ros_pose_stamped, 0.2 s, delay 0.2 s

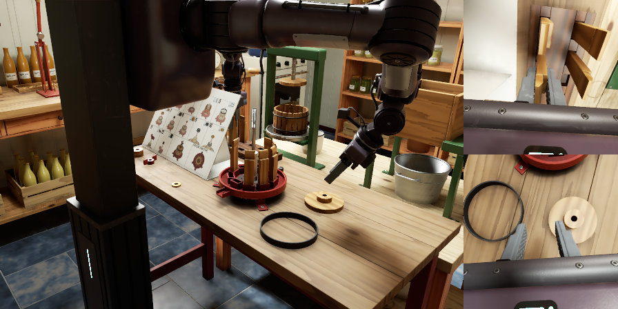R 372 -312 131, -15 54 -83, 97 26 0, 39. L 550 219 111, 0 0 -100, 100 -6 0, 13. Base. Camera -487 -757 564, 67 64 -38, 69 -73 1
right_pose: {position: {x: 0.3715, y: -0.3119, z: 0.1310}, orientation: {x: -0.583, y: -0.758, z: -0.176, w: 0.232}}
right_gripper: {position: 0.0395}
left_pose: {position: {x: 0.5500, y: 0.2191, z: 0.1110}, orientation: {x: 0.727, y: 0.687, z: 0.001, w: 0.002}}
left_gripper: {position: 0.0135}
base: {forward: 0.0000, left: 0.0000, turn_left: 0.000}

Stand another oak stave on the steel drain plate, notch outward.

right_pose: {position: {x: 0.3711, y: -0.3114, z: 0.1314}, orientation: {x: -0.583, y: -0.758, z: -0.176, w: 0.232}}
left_pose: {position: {x: 0.5410, y: 0.1487, z: 0.1540}, orientation: {x: 0.611, y: 0.791, z: 0.000, w: 0.000}}
left_gripper: {position: 0.0005}
base: {forward: -0.0001, left: 0.0001, turn_left: 0.000}
